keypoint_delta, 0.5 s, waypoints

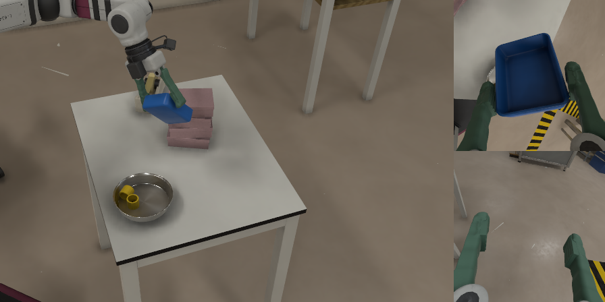R -402 936 361, 93 37 3, 4 -2 -100, 100. L -112 817 1018, 38 88 -29, 78 -47 -40, 90. Camera 1071, 3 69 72, 100 -5 0

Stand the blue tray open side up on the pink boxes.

R500500500 L507509555512507548570470613
